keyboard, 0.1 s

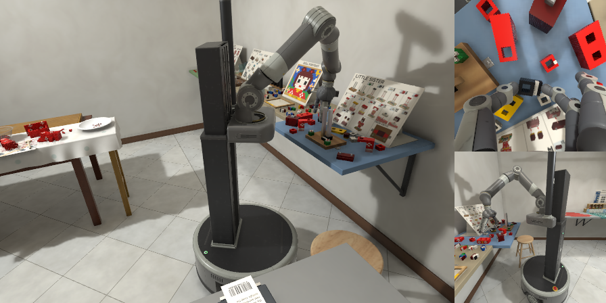R 493 581 1520, -9 100 3, 23 -1 97, 43, tips 0 -34 176, 30 96 176, 0 32 178, -30 97 176. Base. Camera 1427, -3 45 89, 100 7 0

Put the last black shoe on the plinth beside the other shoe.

> a3 r5 s9 q7 l1 x15
